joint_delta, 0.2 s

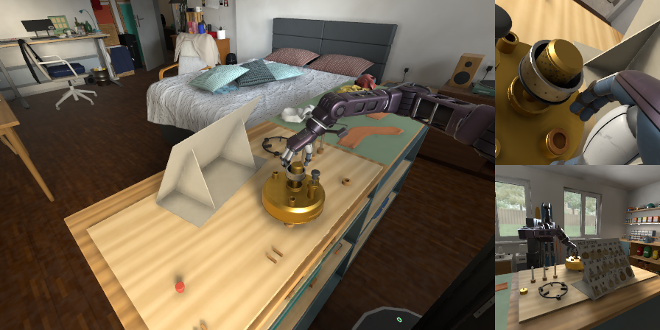R joints 111 106 -109 111 81 -56 6, 376 -461 135, 0 0 -100, 100 0 0, 50, tips 12 7 104, 20 70 105, 6 70 105, -9 33 54, -18 33 50. Torso joints 682. Base. Camera 692 93 573, -22 -79 -58, -96 28 -1

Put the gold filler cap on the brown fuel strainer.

R517541548498463433583501t500500500i500500500m500500500r500500500l500500500 T498 B500500500
